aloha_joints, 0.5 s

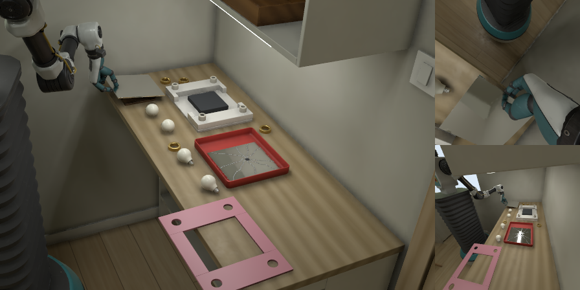R joints 21 9 75 -1 -92 -113, 467 -390 51, 25 -69 -68, -24 63 -74, 0, tips 16 42 121, 23 56 124, 6 57 124, -10 40 57, -22 41 52. Torso joints 431. Base. Camera -1400 -518 1033, 83 -12 -55, -10 -99 6
[0.367, 0.164, 1.308, -0.016, -1.606, -1.981, 0.00, 0.016, 0.042, 0.121, 0.023, 0.056, 0.124, 0.006, 0.057, 0.124, -0.010, 0.040, 0.057, -0.022, 0.041, 0.052, 0.431, 0.000, 0.000, 0.000]

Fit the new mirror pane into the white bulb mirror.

[0.322, 0.103, 1.347, -0.236, -1.531, -1.958, 0.00, 0.018, 0.061, 0.114, 0.021, 0.044, 0.120, 0.005, 0.046, 0.119, -0.010, 0.042, 0.056, -0.021, 0.041, 0.051, 0.431, 0.000, 0.000, 0.000]
